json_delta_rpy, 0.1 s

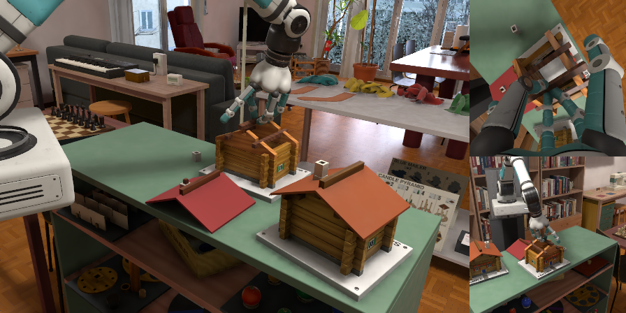R 650 103 166, -10 26 -96, 33 -90 -28, 7, tips 0 -11 145, 89 -29 145, 7 10 146, -7 10 145, -100 -32 140. Base. Camera 87 -694 470, 49 78 -39, 85 -52 3

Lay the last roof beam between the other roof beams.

{"arm": {"position": {"x": 0.5, "y": 0.0, "z": -0.9}, "rotation": {"roll": 0.0, "pitch": 0.0, "yaw": -0.3}, "grip": 0.00}}
